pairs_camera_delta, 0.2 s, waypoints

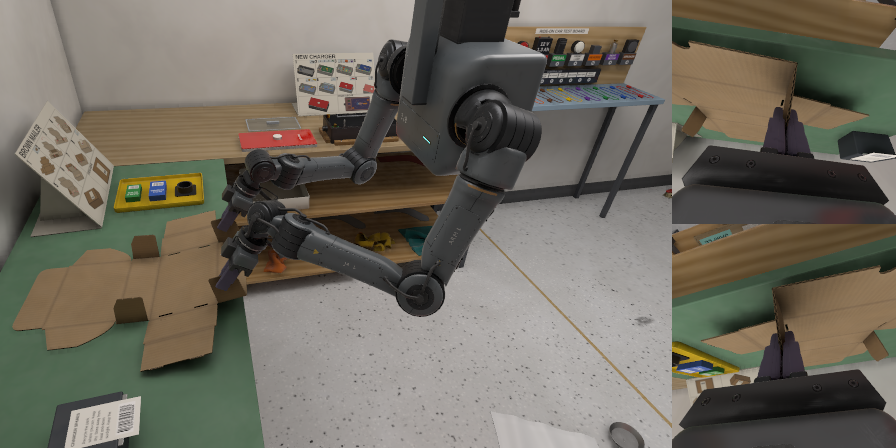R -315 2 1241, -56 74 38, 20 56 -80, 7. L -266 138 1045, -56 74 38, 20 56 -80, 7. Base. Camera 1632, 5 -82 -56

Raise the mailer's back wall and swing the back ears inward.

R: position x=+6 y=+2 z=-2 rotation rx=+0.0 ry=-0.2 rz=-0.1 grip=-3 | L: position x=+8 y=+2 z=-2 rotation rx=+0.1 ry=-0.3 rz=-0.2 grip=-2 | base forward=+0 left=+0 turn_left=+0.0
